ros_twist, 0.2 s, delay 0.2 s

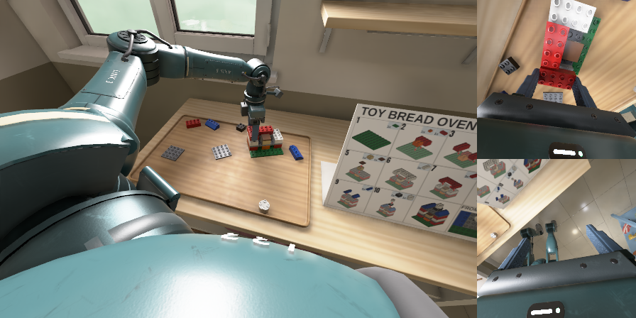R 396 -264 329, 0 0 -100, 0 -100 0, 110. L 519 340 83, -1 -1 -100, -67 -74 1, 62. Base. Head 40 48. Camera 90 51 496, 52 43 -74, 64 -77 0

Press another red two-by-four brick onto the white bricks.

right_twist: {linear: {x: 0.000, y: 0.000, z: 0.000}, angular: {x: 0.00, y: 0.00, z: 0.00}}
right_gripper: {position: 0.110}
left_twist: {linear: {x: 0.002, y: 0.002, z: -0.010}, angular: {x: 0.00, y: 0.00, z: 0.00}}
left_gripper: {position: 0.052}
cmd_vel: {linear: {x: 0.000, y: 0.000}, angular: {z: 0.00}}
head: {pan: 0.00, tilt: 0.00}
